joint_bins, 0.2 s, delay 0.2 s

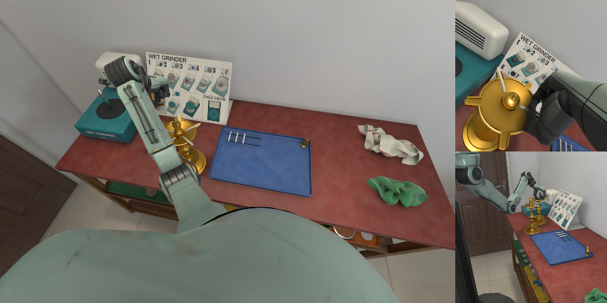R joints -60 43 88 -25 -101 35, 488 565 226, 0 4 -100, 97 24 0, 0, tips 23 45 129, 25 64 131, 8 53 78, -13 51 69. Torso joints 597. Base. Head 28 57. Camera 92 33 784, 48 26 -84, 47 -88 0

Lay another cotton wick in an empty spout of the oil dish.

128 130 129 128 126 127 0 128 128 128 128 128 128 128 128 128 128 128 128 128 128 128 128 128 128
